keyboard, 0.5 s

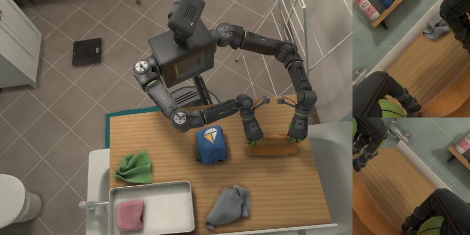R 241 1309 400, 6 99 -16, 34 -17 -92, 0, tips 13 39 125, 22 50 126, 2 51 126, -13 47 122, -28 49 109. L 400 1311 403, -4 99 -14, 24 15 96, 0, tips 17 -37 125, 22 -53 126, 8 -51 126, -13 -47 122, -28 -49 109. Base. Camera 2248, -10 92 38, 99 11 0

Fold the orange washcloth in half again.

R> a1 r9 s7 L> a1 r10 s6 x1
